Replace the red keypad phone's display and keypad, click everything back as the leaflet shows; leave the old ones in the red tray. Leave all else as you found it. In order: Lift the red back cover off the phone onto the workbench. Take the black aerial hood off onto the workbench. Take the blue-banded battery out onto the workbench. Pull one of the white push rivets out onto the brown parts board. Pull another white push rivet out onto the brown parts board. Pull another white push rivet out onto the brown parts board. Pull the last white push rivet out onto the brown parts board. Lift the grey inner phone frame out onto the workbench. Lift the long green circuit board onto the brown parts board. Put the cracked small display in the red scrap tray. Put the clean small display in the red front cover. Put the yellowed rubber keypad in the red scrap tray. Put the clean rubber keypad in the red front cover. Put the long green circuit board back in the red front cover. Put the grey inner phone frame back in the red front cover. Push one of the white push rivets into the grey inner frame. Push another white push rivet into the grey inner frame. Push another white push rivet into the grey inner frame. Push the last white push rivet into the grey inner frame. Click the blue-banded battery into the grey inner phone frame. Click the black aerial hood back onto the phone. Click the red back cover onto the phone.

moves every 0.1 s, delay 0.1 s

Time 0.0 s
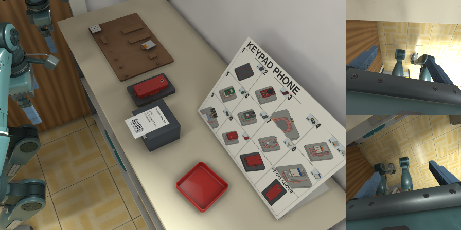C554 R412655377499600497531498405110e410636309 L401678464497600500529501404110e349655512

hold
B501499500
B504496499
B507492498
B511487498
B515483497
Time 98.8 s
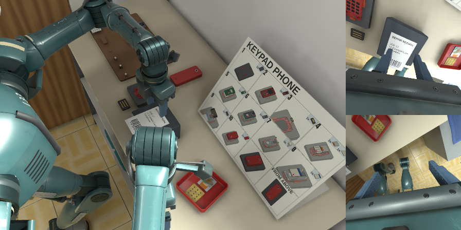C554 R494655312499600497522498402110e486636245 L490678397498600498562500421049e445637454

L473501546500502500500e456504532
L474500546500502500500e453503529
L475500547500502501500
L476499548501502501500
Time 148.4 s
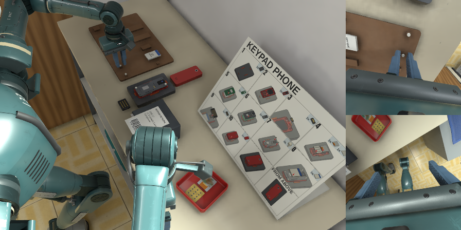C554 R494655312499600497522498402110e486636245 L455703457499600503412501453015e381643472

L500505500
L500503500
hold
hold
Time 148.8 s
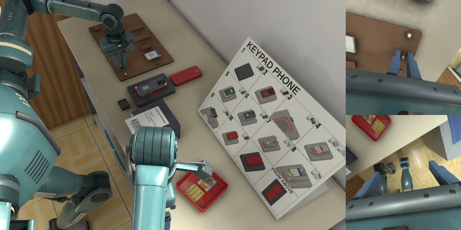C554 R494655312499600497522498402110e486636245 L455704457499600503412501453015e381643472

L500500500500500500485
hold
hold
hold
hold
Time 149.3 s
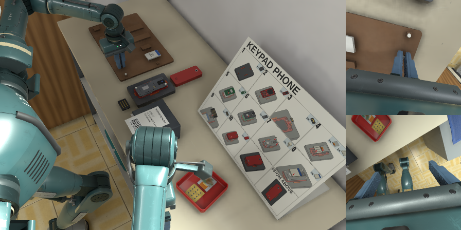C554 R494655312499600497522498402110e486636245 L455704457499600503412500453006e381643472

hold
L500499501
L500497501
L500493501
L500490501
L500490501
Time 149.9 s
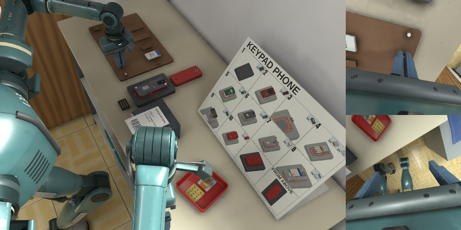C554 R494654312499600497522498402110e486636245 L455701457499600503412501453006e381642471

L500491500
hold
L500498500
hold
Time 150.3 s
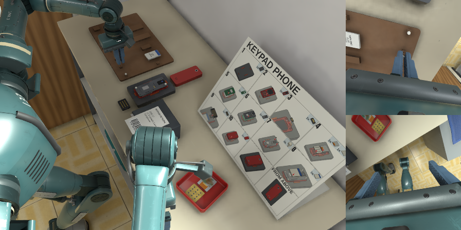C554 R494655312499600497522498402110e486636245 L455699457499600503412501453006e380642471

hold
L502492497
L504485492
L510486481
L517491470
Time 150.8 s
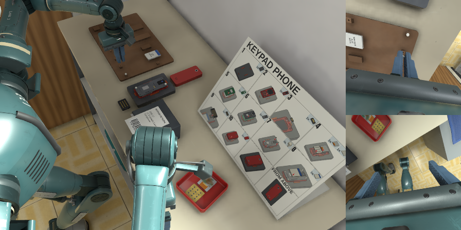C554 R494654312499600497522498402110e486636245 L458695451499600503412501453006e383642472

L522495460e535500504
L525497456e541499502
L526499454e545500500
L525501454e546500497
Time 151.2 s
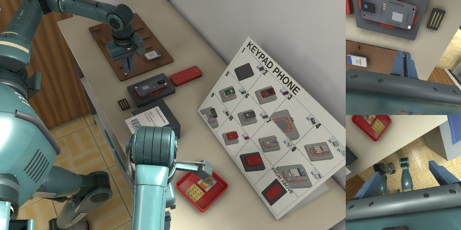C554 R494655312499600497522497402110e486635245 L469694432499600504412501453006e401642472

L524502458
L521504465
L514509478
L506513489
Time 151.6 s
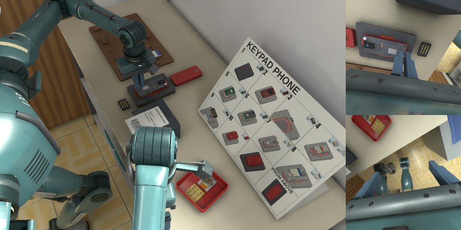C554 R494655312499600497522498402110e486635245 L476696420499600503412500453006e416643469

L502509496
hold
hold
hold
L499503501
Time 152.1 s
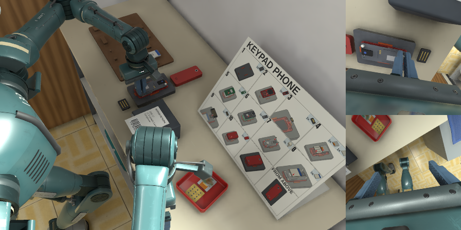C554 R494655312499600497522498402110e486635245 L477698419499600503412501453006e417644469

L498506500
L498507499
L499505499
L500504500
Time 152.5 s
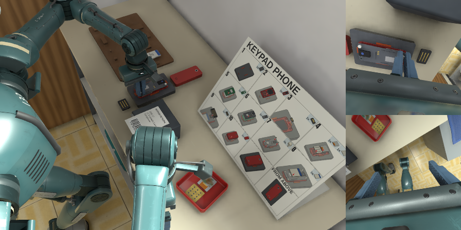C554 R494655312499600497522498402110e486635245 L476700419499600503412500453006e417645469

L500504500
hold
hold
hold
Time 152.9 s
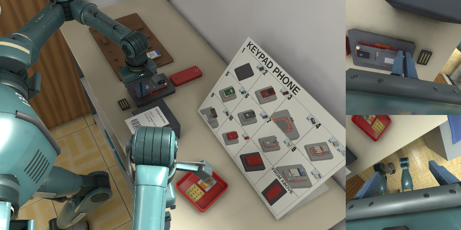C554 R494655312499600497522498402110e486635245 L476701419499600503412501453006e417645469

L499502500
L499503500
L499504500
L500504500
hold
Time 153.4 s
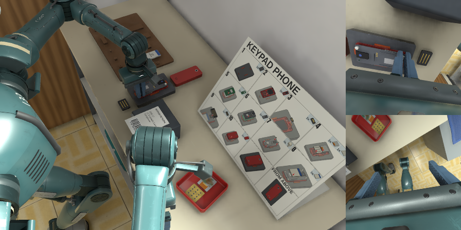C554 R494655312499600497522498402110e486635245 L476702419499600503412501453006e417646469

L499503500500500500515
L499503500500500500512
hold
hold
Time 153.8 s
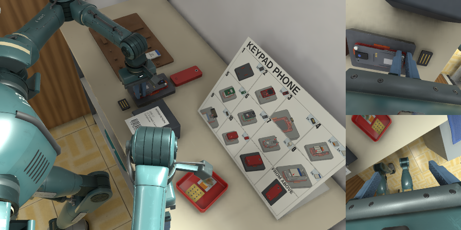C554 R494655312499600497522498402110e486635245 L475703419499600504412501453017e416646469

hold
hold
L501493501
L500485503
L496480509
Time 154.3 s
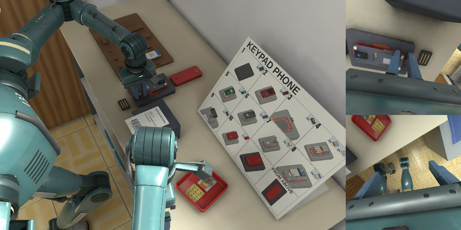C554 R494655312499600497522498402110e486635245 L475700420499600503412501453018e416645470

L490482518500500500503
L483490530
L478497538500500500495
L476500541
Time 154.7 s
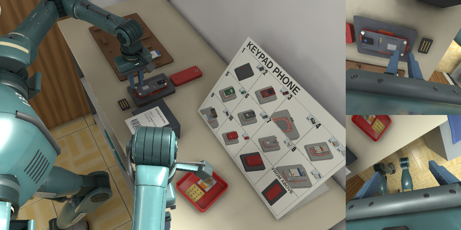C554 R494655312499600497522498402110e486635245 L470695429499600503412501453020e403643472

L478500540
L481504535
L485510528
L491514517500500501500
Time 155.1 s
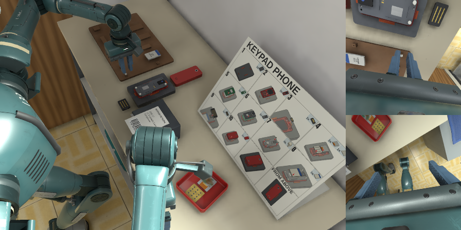C554 R494654312499600497522498402110e486635245 L460697446499600503412501453016e388643472

L497514507
L500509501
hold
hold
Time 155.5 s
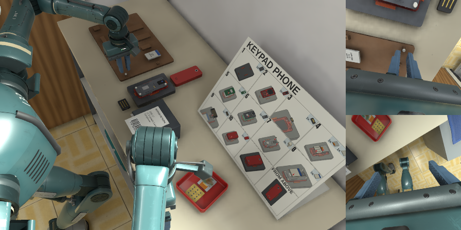C554 R494655312499600497522498402110e486635245 L460701448499600503412500453016e388643472

hold
L500504499
L500507498
L500509498
L500508499
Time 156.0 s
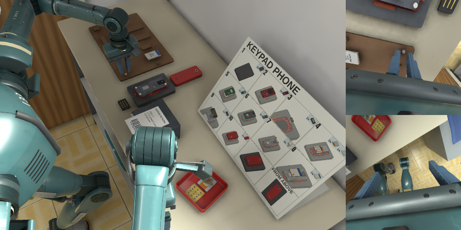C554 R494655312499600497522498402110e486635245 L460703447499600503412500453016e388643472

L500505500
L500503500
hold
hold
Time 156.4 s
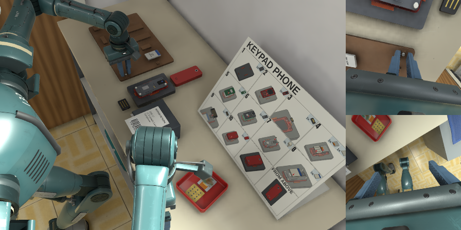C554 R494655312499600497522498402110e486635245 L460705447499600503412500453016e388644472

L500500500500500500485
hold
hold
hold
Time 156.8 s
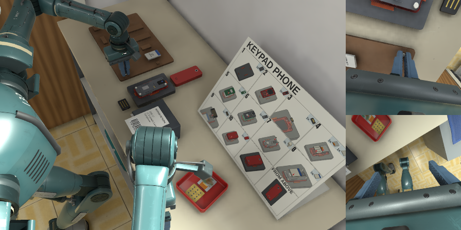C554 R494655312499600497522498402110e486635245 L460705447499600503412500453006e388643472

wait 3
L500498500
L500496500
L500493499
L500491499
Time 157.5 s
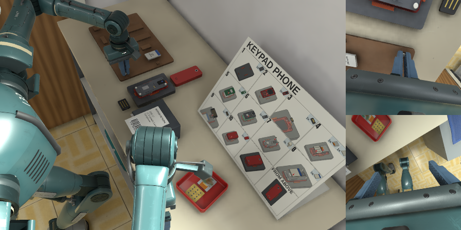C554 R494655312499600497522498402110e486635245 L460703447499600503412500453006e388643472

L500490500
L500491501
hold
hold
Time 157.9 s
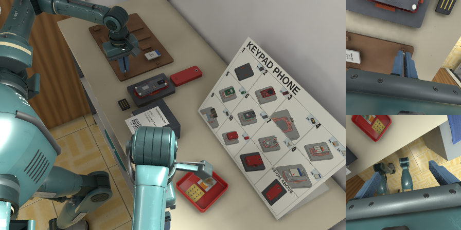C554 R494655312499600497522498402110e486635245 L460700447499600503412500453006e388643472

hold
hold
L503492499
L509485497
L523485495
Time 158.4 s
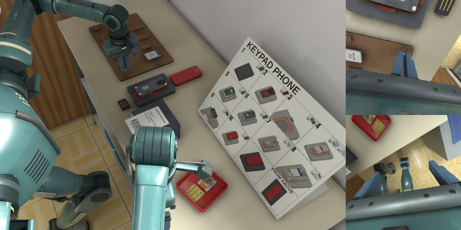C554 R494654312499600497522498402110e486635245 L463696446499600503412500453006e390643473

Re500500501 L537491492e539498500
L547495489
L552497489
L548502490
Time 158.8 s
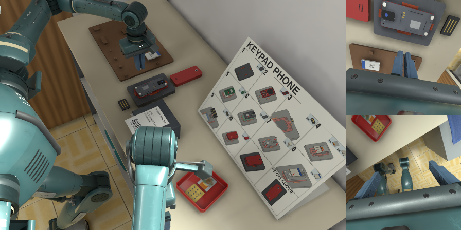C554 R494654312499600497522498402110e486636245 L480694443498600503412500453006e409643471

L542506491
L527511494
L513513497
L503509500
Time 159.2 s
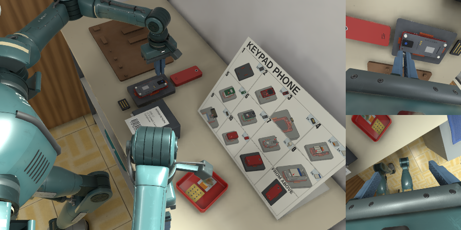C554 R494655312499600497522498402110e486636245 L492698440498600503412500453006e421644468

hold
L500501500
hold
L500500500
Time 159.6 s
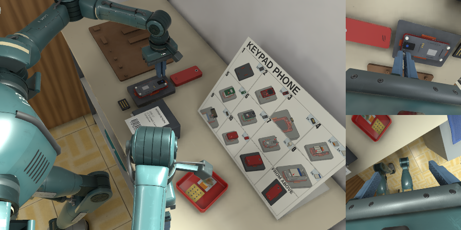C554 R494655312499600497522498402110e486636245 L493699440499600503412500453006e422645468

hold
L500501500
L500504500
L500506500
L500506500
L500505500
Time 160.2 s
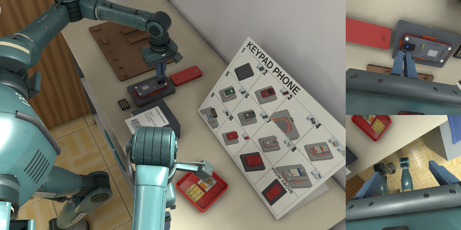C554 R494655312499600497522498402110e486636245 L493700440499600503412500453006e421645468

L500504500
L500503500
hold
hold
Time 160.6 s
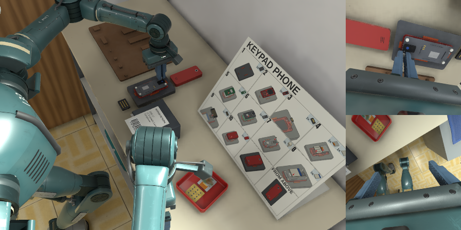C554 R494655312499600497522498402110e486636245 L493702440499600503412500453006e421646468

hold
L500502500
L500503500
L500504500
L500504500
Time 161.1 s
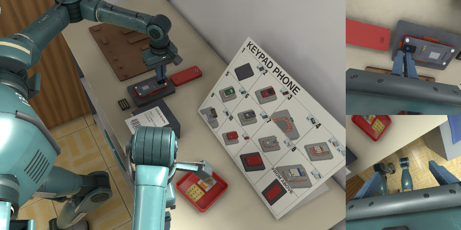C554 R494654312499600497522498402110e486636245 L493703440499600503412500453006e421646468

hold
L500503500500501500514
L500503500500501500512
L499503499500500500500
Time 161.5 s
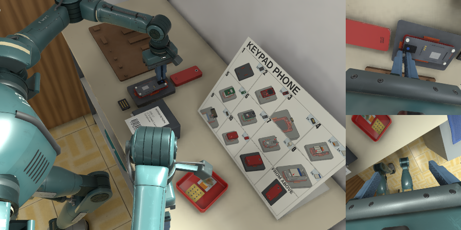C554 R494655312499600497522498402110e486636245 L493703440499600503411501454016e422646468

hold
hold
hold
L498494500
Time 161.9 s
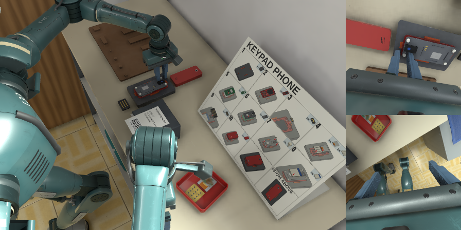C554 R494655312499600497522498402110e486636245 L493703440499600504411501454017e421646468

L498484503500497500526e499491501
L497479512500484500500
L495483520500470500500
L493490527499461500500
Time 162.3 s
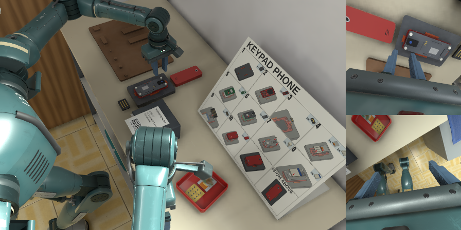C554 R494655312499600497522498402110e486636245 L492696445498600503424501435036e419643469

L492495531499457500500
L492499532500456500500
L492500531500456500500
L492501531500457500500
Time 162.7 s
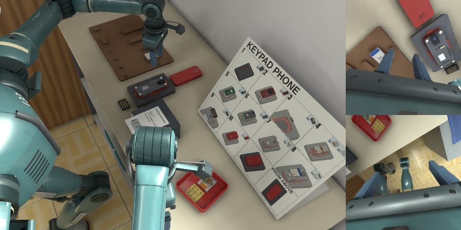C554 R494654312499600497522498402110e486636245 L491694459497600501479500402043e413643470

L492501531500457500500e491497503
L492505530500458500500e492497502
L493509527500462500500
L495514519500476500500
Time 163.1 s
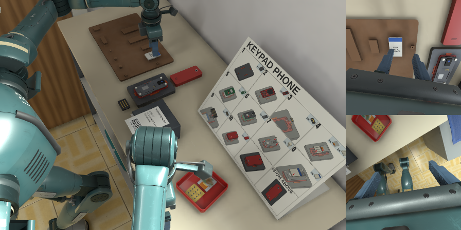C554 R494654312499600497522498402110e486635245 L488697475497600499543500410043e409643471

L497515509500490500500
L499510503
hold
hold
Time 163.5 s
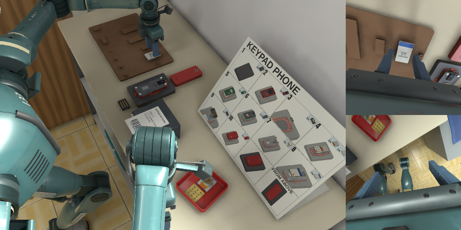C554 R494655312499600497522498402110e486635245 L487701477497600498547500412043e409644471

L500500499
hold
L499503499
L499507498
L499508498501501501500
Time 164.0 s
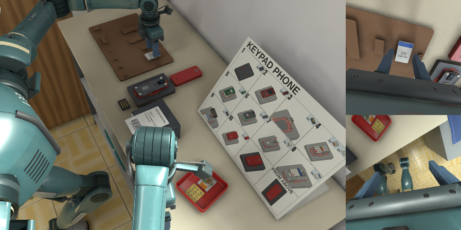C554 R494655312499600497522498402110e486635245 L487702476497600499547500412043e408645471

L500506499
L500505499
hold
hold
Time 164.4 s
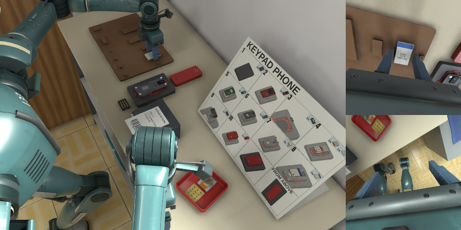C554 R494655312499600497522498402110e486635245 L487704476496600499546501411043e409645471

L500500500500500500477
hold
hold
hold
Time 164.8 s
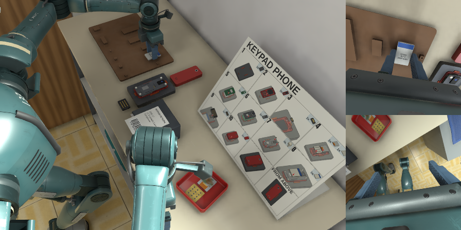C554 R494655312499600497522498402110e486635245 L487704476496600499546501411033e409645471

hold
L500498500
L500496499
L500492499
L500490500
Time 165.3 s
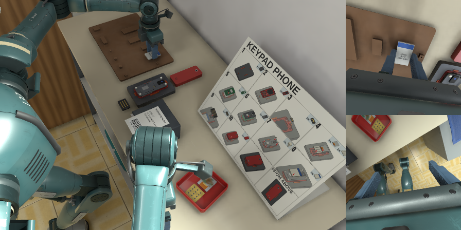C554 R494655312499600497522498402110e486635245 L487702476496600499546501411033e409645471

L500491500
L500493500
hold
hold
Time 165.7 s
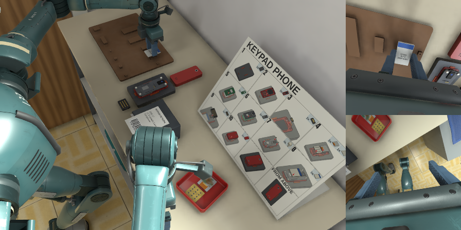C554 R494655312499600497522498402110e486635245 L487700476496600499546501411033e409644471

hold
hold
L500492497
L500485492
L499485478
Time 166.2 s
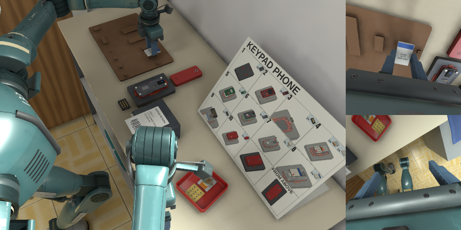C554 R494655312499600497522498402110e486635245 L487696473497600500546501411033e408643471

L498491464
L497496454
L496500449499500500500e504498500
L497501447e508497499
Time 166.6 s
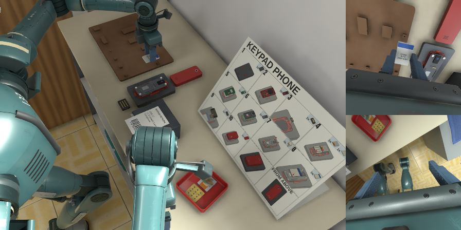C554 R494655312499600497522498402110e486636245 L486694453497600500546501411033e409643471

L498501447
L498503451
L497506457
L498510472
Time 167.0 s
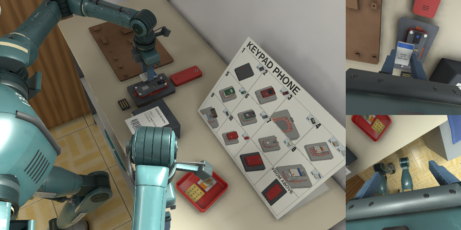C554 R494655312499600497522498402110e486636245 L485696435497600499546501411033e415643470

L499513487
L499510496
hold
hold
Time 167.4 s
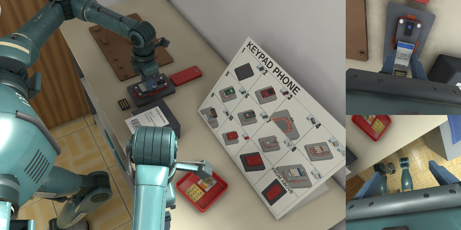C554 R494655312499600497522498402110e486636245 L484699431497600499546501411033e416645470

hold
L500501500
L500503500
L500504500
L500504501
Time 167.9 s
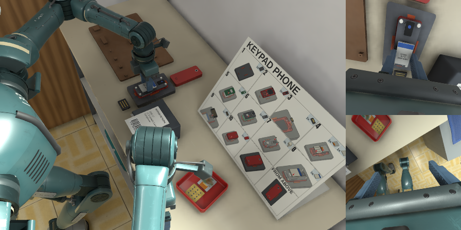C554 R494655312499600497522498402110e486636245 L484700431497600499546501411033e416645470

L499504500
L499503500500499499500
hold
L500500500500500500500
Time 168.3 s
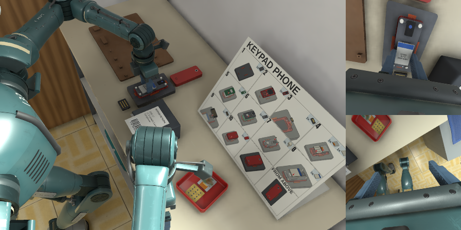C554 R494655312499600497522498402110e486636245 L484701432497600499547500412033e416645470

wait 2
L500502500
L500504500
hold
L500503500500500500514
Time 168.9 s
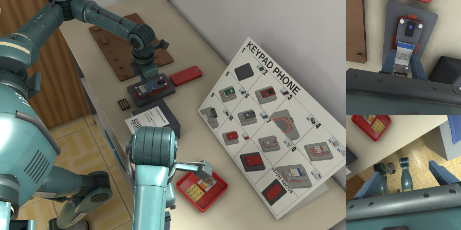C554 R494654312499600497522498402110e486636245 L484702432497600499547501412033e416645470

L500503500500500500509
hold
hold
hold
hold
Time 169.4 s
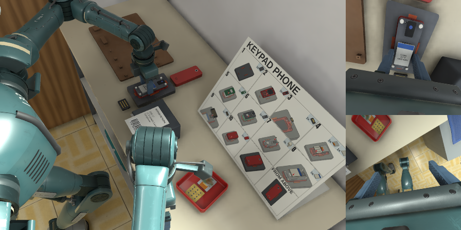C554 R494655312499600497522498402110e486636245 L484702432497600499547501412042e416646470

L499490500
L496481498500500500512
L487480492
L476487485
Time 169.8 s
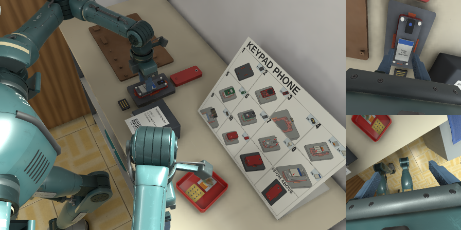C554 R494655312499600497522498402110e486636245 L482697430497600499547501411051e414644470

L468495478
L466502474
L471511477
L478518483e495501501
